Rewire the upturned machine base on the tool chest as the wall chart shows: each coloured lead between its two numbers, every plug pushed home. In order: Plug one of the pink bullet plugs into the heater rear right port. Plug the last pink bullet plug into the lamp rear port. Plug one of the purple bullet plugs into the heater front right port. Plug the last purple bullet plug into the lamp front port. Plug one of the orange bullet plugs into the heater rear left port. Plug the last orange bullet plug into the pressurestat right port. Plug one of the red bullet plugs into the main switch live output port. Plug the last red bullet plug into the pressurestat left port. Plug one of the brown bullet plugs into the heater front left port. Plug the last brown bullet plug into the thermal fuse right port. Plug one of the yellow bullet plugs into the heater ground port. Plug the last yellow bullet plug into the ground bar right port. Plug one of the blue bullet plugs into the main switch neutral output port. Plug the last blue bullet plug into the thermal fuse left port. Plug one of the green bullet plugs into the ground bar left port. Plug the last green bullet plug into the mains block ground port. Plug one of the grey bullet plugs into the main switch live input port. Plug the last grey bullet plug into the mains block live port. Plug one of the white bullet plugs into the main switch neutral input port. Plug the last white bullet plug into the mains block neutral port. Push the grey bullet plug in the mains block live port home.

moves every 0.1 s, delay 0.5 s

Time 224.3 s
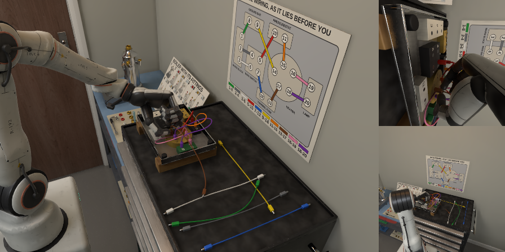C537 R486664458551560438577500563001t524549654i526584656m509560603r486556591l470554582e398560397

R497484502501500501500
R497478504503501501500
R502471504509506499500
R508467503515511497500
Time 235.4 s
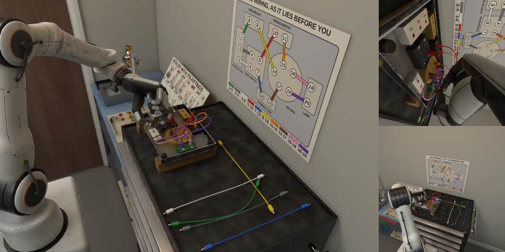C537 R472656455522557421597499526000t525552654i526579657m509563589r486560580l469559573e400563408

Rm500499505r500499504
Rm500499504r500499504l501499503
hold
hold
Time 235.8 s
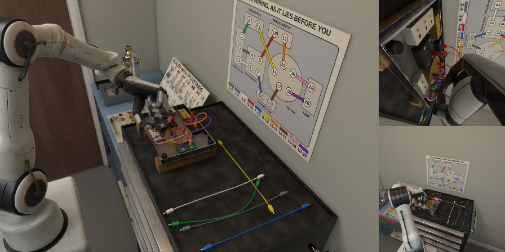C537 R472658455520557421597500525000t525552654i526579657m509563590r486560580l469559573e401564410

R499506500497500499500t501504499i501496498
R498512501493500498500i501495498m500501498r500501497l500501498
R498512502t501505498m500501497r500501496l500501497
R499507500m500501496
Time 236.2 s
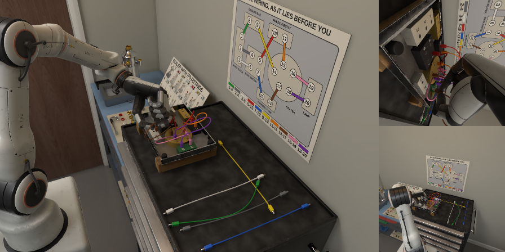C537 R472658455520557421597500525000t525552654i526579657m509562594r486559584l469558576e401564410

R500503498500500500500t501506498i501494497m500501497r499501497l500501498
R500502499t501504499i501495498m500501497l500501498
R499501501
R499501502r500501499
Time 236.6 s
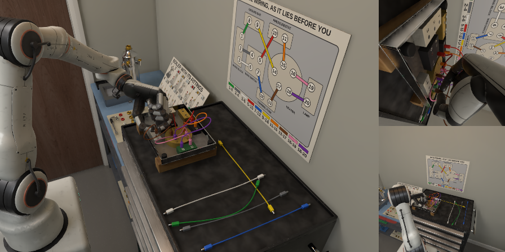C537 R472661456521552417597500525000t525552654i526579657m509562594r486560584l469558576e401565414

R499501502t502505498i501494497
R500501502t502506497i501493496
R499501500t502507497i501492496
R499502499t502508497i502491495
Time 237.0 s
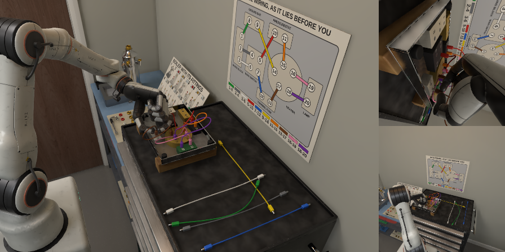C537 R472663456521551417597500525000t525552654i526579657m509564590r485561580l468559573e402566416

Rt502509496i502490494
hold
hold
hold
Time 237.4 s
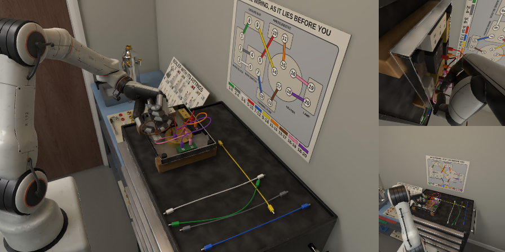C537 R472663457521552417597500525000t525552654i526579657m509564589r486561580l468559572e402567417

R499503497
R499505497t502514494i503484491m500500501l501500501
R498506497t503519491i504480487
R498507498i505479487l501500500
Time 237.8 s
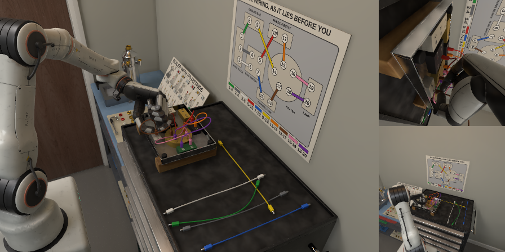C537 R471663457521552417597500525000t525553653i526579657m509564589r486561580l468559572e402567418

R499507497t505520490i505478486m500500499
hold
R499504496
hold
R499503497
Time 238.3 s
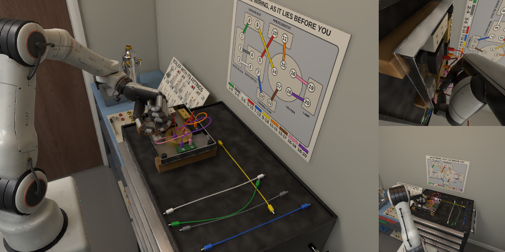C537 R471664457522552417597499525000t524554653i526579657m509564590r486561580l469559573e402567418

R498502497
R498501498
hold
hold
hold
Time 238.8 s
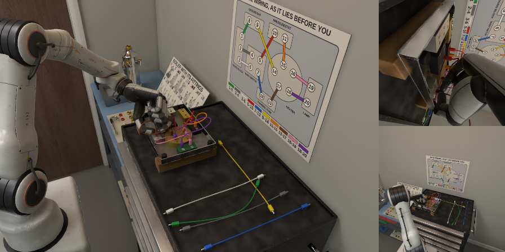C537 R471665457522552417597499525000t524554653i526579657m510564589r486561580l469559572e402567418

Rt503515493i503483489
Rt501505498i501494497
R499502498t499499500i497500500
Rt500498500i492502500
Rt500497500i498502500
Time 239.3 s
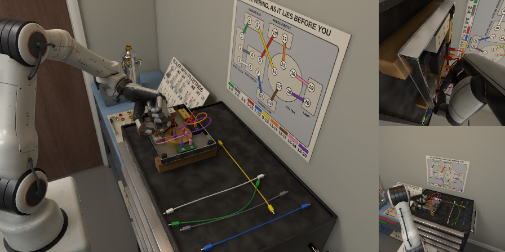C537 R471665457521552417597499525000t525554653i526579658m510564589r486561580l469559572e402567418

Rt500497500i499503500
Rt500496500i499504500
Rt500498500i498504499
Ri499503499m500499504r500499502l500499502
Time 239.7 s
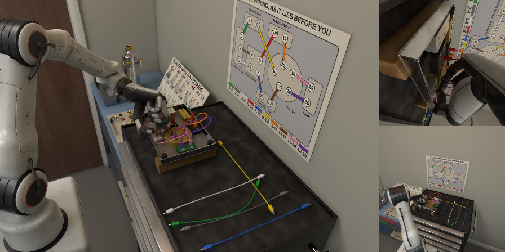C537 R471665458522552417597499525000t524554653i527580658m509564589r486561580l469559572e402568418

Rt500500501m500498509r500500505l500499505
Rt500498501i500502500m500497511r500499506l500498506
R499495500t500496501i500502500m499499510r500499504l502496506
R499489503m499500507r500496506l502497505
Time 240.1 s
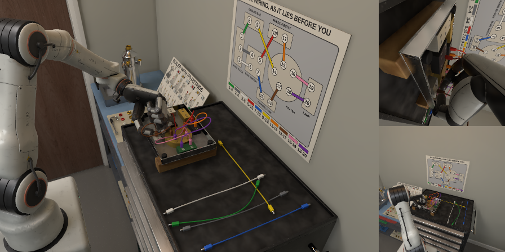C537 R471665457521552417597500525003t525550653i526584658m509564589r486561580l469559572e402568418

R498483508502500501500m500500503r500497505l501499505
R496480511504500501500m500501503r500498505l500501504
R495476516506500501500r500500503l500500502
R495473519508500502500r500500503l501500502
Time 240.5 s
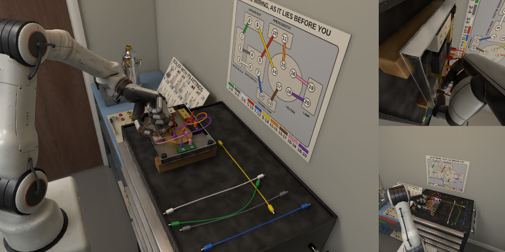C537 R471665457521552417597500525004t525548654i525587657m509561599r486560585l469558578e402568418

R495469519511500503500
R498466515512500503500
R510466501509502502500
R523467487507505501500
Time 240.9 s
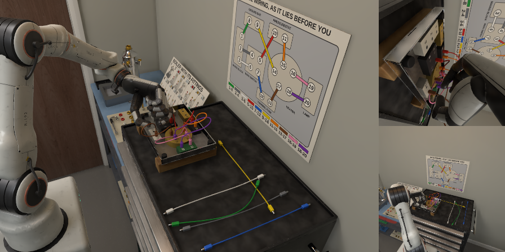C537 R470658462521555419597500525008t525545655i525588657m509561604r486557591l469556584e401566416

R533465478508509501500
R539462475511512501500
R545466471513515501500
R548474469514517500500
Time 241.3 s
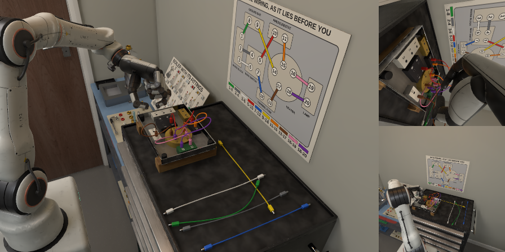C537 R469645470518568429597500525008t525545655i525588657m509562605r486557594l470555585e399564410

R552482467516519498500
R551489466517519496500
R552495465518520495500
R553499465518521493500
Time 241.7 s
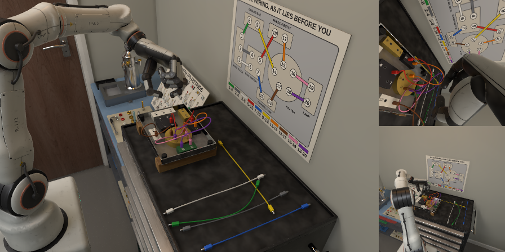C537 R483630461506578438600500510008t525545655i525588657m509562605r486557594l470555585e401561402

R551507467517521491500
R549516467517522489500
R544529470516522488500
R538538474515521487500
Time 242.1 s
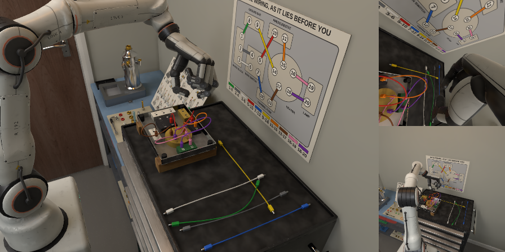C537 R505624449492591460598500480008t525545655i525588657m509562605r486557594l470555585e407562399

R534546476514520486500
R531549479512519486500
R527551482510518486500
R523554484509517486500
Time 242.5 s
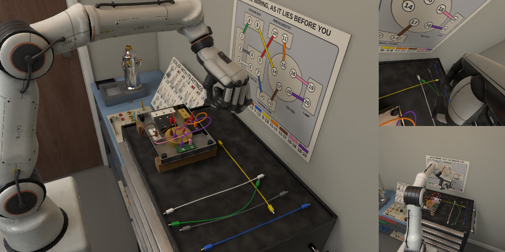C537 R528629436494599488586499449008t525545655i525588657m509562605r486557594l470555585e415563397

R516555489507514488500
R509555493505511490500
R503548497503507492500
R499537500501504495500
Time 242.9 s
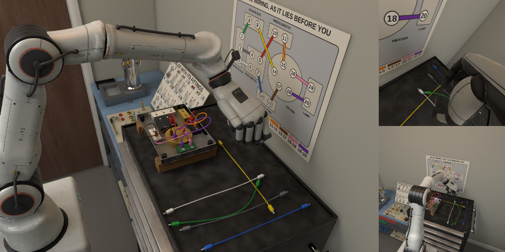C537 R544649427511599508566498425008t525545655i525588657m509562605r486557594l470555585e420565396

R497521501500502498500
hold
hold
hold
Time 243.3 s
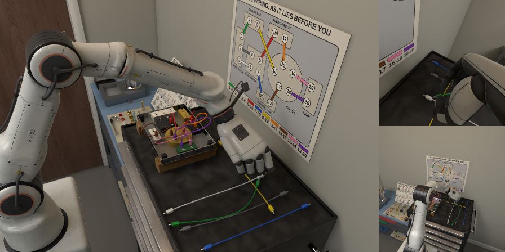C537 R553672423528595514550498414008t525545655i525588657m509562605r486557594l470555585e429568398

R499500500
hold
R499500500
hold
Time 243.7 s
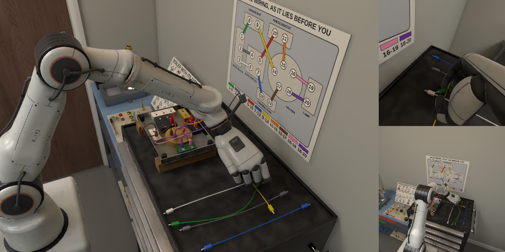C537 R553680423532594514548497412008t525545655i525588657m509562605r486557594l470555585e432571400

R499500500
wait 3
R508504502t500501500i500498499
R516508504t500503499i500496498m500500498r500500498l500500498
R513511503t500501500i500499499m500500501r500501500l500500499
R505510501t500502499i500497499m500500499r500500499l500500499
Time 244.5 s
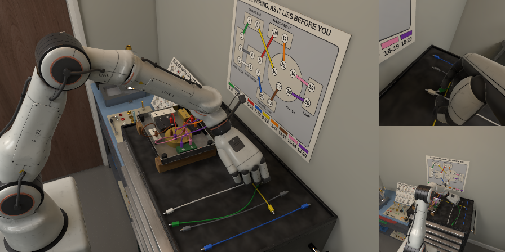C537 R552680423532594513548496412008t525545655i525588657m509562605r486557594l470555585e432571401

R501508500t500504499i501496499m500500496r500501496l501501497
R500505500t500505498i501495498r500500496l501501496
R499503500t500500501i500501501m500500503r500500502l500500501
Rt499497502m500500503r500500503
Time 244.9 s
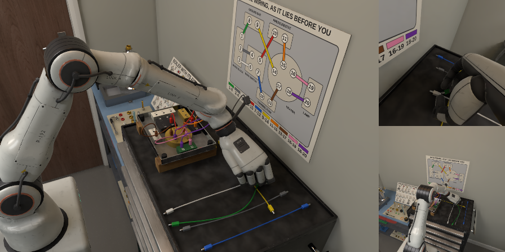C537 R557683425531594513548497412006t525547654i525586656m509562604r486557593l470555584e435573402

Rt499496503m500500503r500500503
Rt499499502i500498500m500501501r500500501
Rt499503502i500496501
Ri500495500
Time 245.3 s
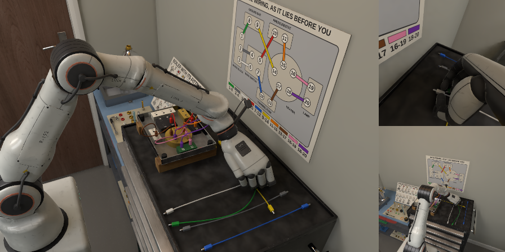C537 R558686425532594514548497412000t525551653i526582655m509562600r486557589l470556581e438575403

Rt499503501i500495500
Rt500498500i500499499
Rt500500499i501498498
Rt500503499i501496498m500500496r500501496l501501497
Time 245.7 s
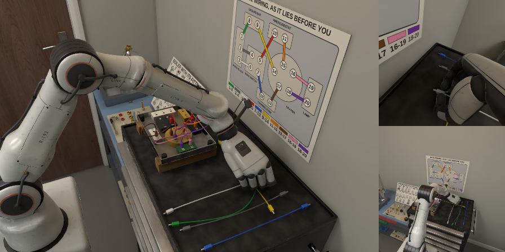C537 R558686425532594514548497412001t525551653i526584656m509562604r486557593l469556584e438575403

Rt500505499i501495498r500500496l501501496
R499501498m500500495r500500496
R499498498i500496498m500500495r500500496l501501497
R499494498r500500496l501501497
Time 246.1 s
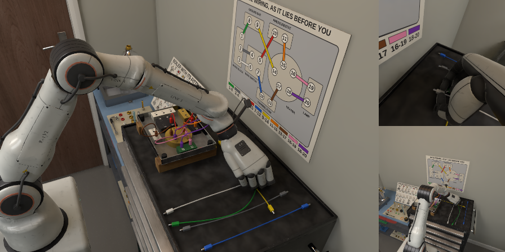C537 R558686425532594514548497412000t525552654i526581657m509562605r486557593l469556584e438575403

R500490499m500500496r500501496l501501497
R499487500t500502499i500498499m500500496r499501496l500501497
R499485500t500501500i500499500m500500496l500501497
R499484499r499502498
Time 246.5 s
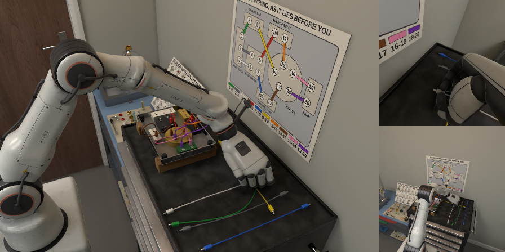C537 R558686425532594514548497412000t525553653i526580656m509562600r486557589l470557580e438575403

R500489499m499500500r500501500l500499500
Rt500503499i500497499m500500501
hold
R499499499
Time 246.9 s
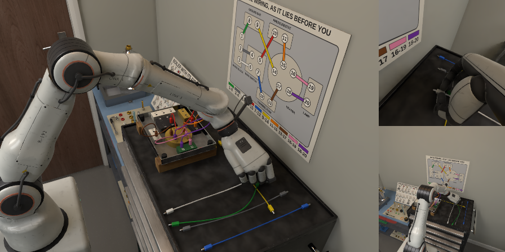C537 R558682425532594513548496412000t524553654i526580656m509562594r486558584l470558576e437574403

hold
hold
hold
R499499499
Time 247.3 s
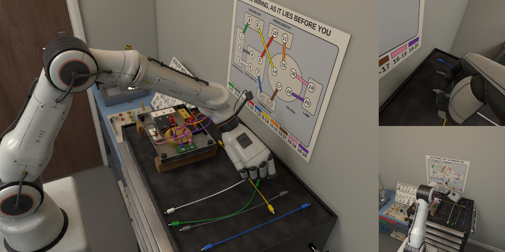C537 R558678425532594513548496412000t524553654i526580657m509562593r486559583l469558576e435573402

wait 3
R491486499500506500500
R482474499500514500500
R473472500500525500500t501503499m500500501
R467480499500534500500i501496498m500501500r500501499
R463492500499539501500t502504498m500501498r500501498l501501499
R463505500499539501500t501505498i501495498m500501497r499501497l500501498
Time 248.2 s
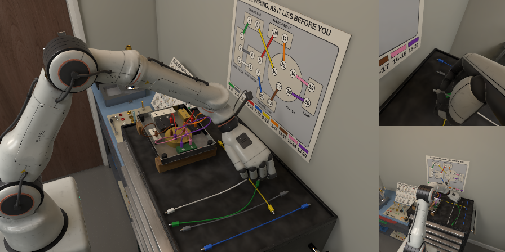C537 R558678425532594513548496412000t524553654i526580657m509562594r486559583l469558576e435573402

R470519500500536501500m500501497r499501497l500501498
R478528499500532502500t501506498m500501497l500501498
R487531499500523502500i501494497
R495528499500513501500r500501499
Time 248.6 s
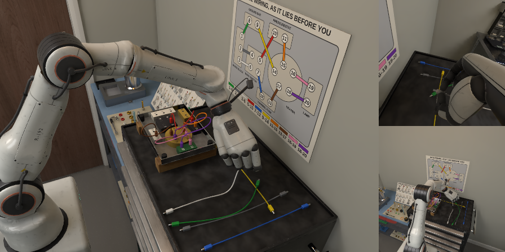C537 R547668424536593502515497401000t524553654i526580657m509562594r486559583l469558576e432572405

R498521499
R498515499
R499508499
R500503499t501505498i501495498
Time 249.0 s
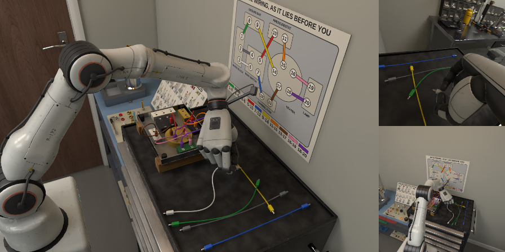C537 R534674423531594484462497408000t525553654i526580657m510564590r485560580l469559573e441581412

Rt500503499i500497499
Rt500502499m500499502r500499502l501499501
Rm500499504r500499503l501499502
Rr500499503l501499503
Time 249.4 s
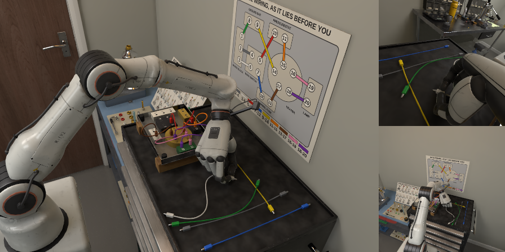C537 R533684423529594480451496413000t525554654i526580657m510564589r486561580l469559573e446587415

Rm500499503r500499502
Ri500498499
Rt500501500i500499500m500500499r500500499l500500499
Rt500499500i500501500
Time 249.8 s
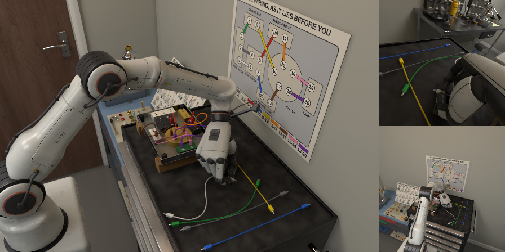C537 R533685423528594480452496413000t525553654i526580657m510564589r486561580l469559573e446587415

Rt500498500i500501500
Rt500498500i500502500
Rt500497500i499503500
Rt500496500i499504500
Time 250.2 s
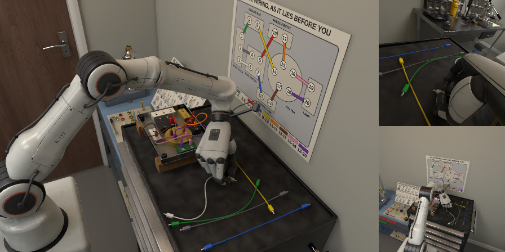C537 R533685423528594480452496413000t525553654i526580657m510562594r486559583l469558576e446587415

Rt500498500i500503499m500499506r500498504l500499502
Rt500499500m499500508r500496505l500500504
Rm499500509r500498509l500500505
R499498499t500498500i500502500m500500503l501500504
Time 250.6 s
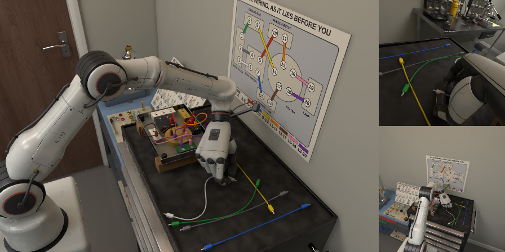C537 R533685423528594480452496413000t524551655i526582658m510563592r486559582l469558575e446587415

R499494499t500497500m500500503r500501505
R499487499m500500503l500500502
R499479499r500500502l500500502
R500473499501500500500m500500503
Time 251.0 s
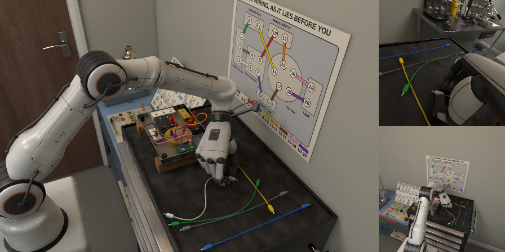C537 R533685423528594480452496413004t524548655i525586657m509562599r486556587l468558577e446587415

R500472498506496503500l501499501
R501473497512491506500l501499501
R502478494519484510500
R505483493524477513500l501499501
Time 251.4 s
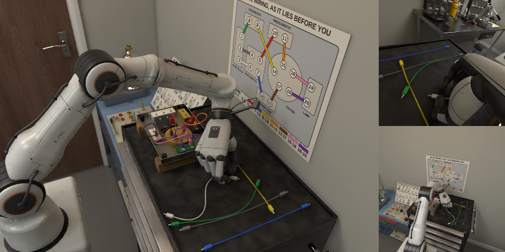C537 R533682423528594481452497413008t524545655i525588657m509562603r486557593l469558581e445586415

R507489491526474511500l500499501
R509493490527473508500l500499501
R510496490527471504500
R511498489526470500500
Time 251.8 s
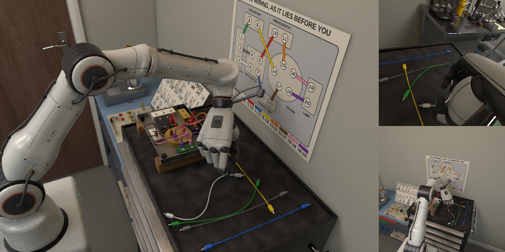C537 R533670423523597496461505408008t524545655i525588657m509562605r486557594l469557583e441580410

R511500489524470494500
R510502490523470489500
R510503491519472485500
R510503491516475481500
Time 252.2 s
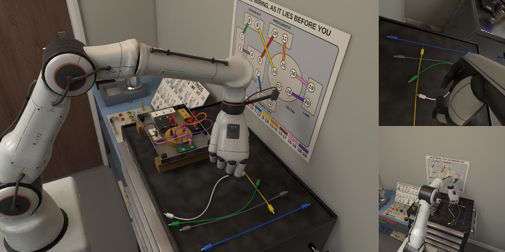C537 R535666422500592538495538408008t524545655i525588657m509562605r486557594l469555584e436572397

R508503493512478479500
R508504493507481477500
R508505493504483475500
R507505493500486475500
